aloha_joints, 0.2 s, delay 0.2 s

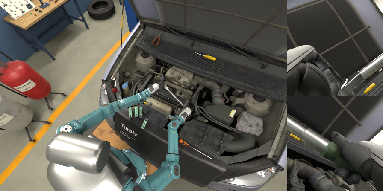R joints 45 21 -46 70 -38 -44 96, 715 -235 983, 73 -3 -68, 63 -34 69, 0, tips 67 97 75, 21 35 74, 4 35 66. L joints 60 4 -58 38 59 26 -14, 752 26 1058, 86 -34 -38, -34 18 -92, 0, tips 21 -44 80, 17 -51 125, 6 -43 75. Torso joints 368. Base. Camera 200 -247 2006, 35 33 -88, 59 -81 -7
[1.054, 0.066, -1.012, 0.664, 1.036, 0.455, -0.251, 0.00, 0.021, -0.044, 0.080, 0.017, -0.051, 0.125, 0.006, -0.043, 0.075, 0.792, 0.372, -0.801, 1.224, -0.666, -0.773, 1.672, 0.00, 0.067, 0.097, 0.075, 0.021, 0.035, 0.074, 0.004, 0.035, 0.066, 0.368, 0.000, 0.000, 0.000]

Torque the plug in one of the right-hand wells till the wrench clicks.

[1.062, 0.055, -1.030, 0.617, 1.029, 0.460, -0.225, 0.00, 0.021, -0.045, 0.081, 0.016, -0.053, 0.125, 0.006, -0.043, 0.074, 0.728, 0.305, -0.797, 1.265, -0.814, -0.957, 1.718, 0.00, 0.064, 0.096, 0.080, 0.022, 0.035, 0.063, 0.005, 0.039, 0.055, 0.368, 0.000, 0.000, 0.001]
